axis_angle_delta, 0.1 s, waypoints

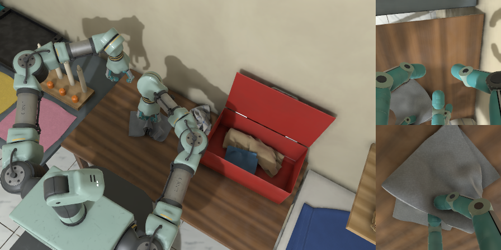R 535 93 52, 0 0 -100, -94 -33 0, 65, tips 0 -106 133, 8 -2 140, -8 -1 141. L 607 274 137, 17 0 -98, 90 41 16, 40, tips 0 28 147, 24 -14 146, -24 -14 147. Base. Camera -84 -304 1232, 49 18 -85, 49 -87 10

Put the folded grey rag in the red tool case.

right position: 0.0 0.0 4.0; rotation: -0.05 -0.21 0.98 0.9; gripper: 6.4; thumb: 0.0 -0.1 0.0; index: -1.4 -0.2 -0.8; middle: 1.4 -0.2 -0.7
left position: 0.0 0.0 0.1; gripper: 4.0; thumb: 0.0 0.0 0.0; index: 0.1 0.0 0.0; middle: 0.0 0.0 0.0
base: 0.0 0.0 0.0
